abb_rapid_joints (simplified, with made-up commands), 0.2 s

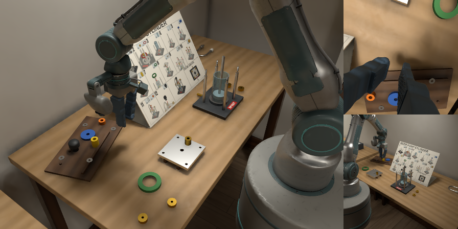R joints -24 26 105 4 48 13, 507 230 114, -1 5 -100, -15 99 5, 20. Torso joints 125. Base. Camera -70 650 695, 52 -58 -62, -75 -66 0
MoveAbsJ [-24.3,26.0,104.9,3.6,48.2,13.2], v10, fine, tool0;
g_MoveTo 19.8;
Set_torso [125.5];
Set_base [0.0,0.0,0.0];

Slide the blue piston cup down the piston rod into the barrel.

MoveAbsJ [-24.2,26.0,104.9,3.7,48.2,13.0], v150, fine, tool0;
Set_base [-3.6,27.9,0.0];
